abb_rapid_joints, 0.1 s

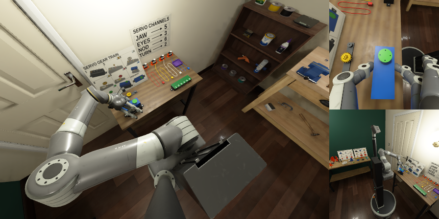R joints -88 71 -74 115 -118 -70 8, 470 112 105, 1 -54 -84, -100 -7 3, 49, tips 0 -38 175, 30 106 171, 0 35 177, -30 106 171. Torso joints 822. Base. Camera -7 123 821, 38 -24 -89, -54 -84 0
MoveAbsJ [-87.8,70.7,-74.4,115.2,-117.9,-69.7,8.3], vmax, fine, tool0;
g_MoveTo 49.4;
Set_thumb [0.0,-37.7,175.2];
Set_index [30.3,105.9,171.2];
Set_middle [0.0,35.0,177.5];
Set_ring [-30.3,105.9,171.2];
Set_torso [822.4];
Set_base [0.0,0.0,0.0];

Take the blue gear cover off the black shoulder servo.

MoveAbsJ [-87.8,70.8,-74.5,115.1,-118.0,-69.9,8.4], vmax, fine, tool0;
g_MoveTo 34.8;
Set_thumb [0.0,-14.1,168.3];
Set_index [30.3,101.9,173.2];
Set_middle [0.0,0.0,165.5];
Set_ring [-30.3,101.9,173.2];
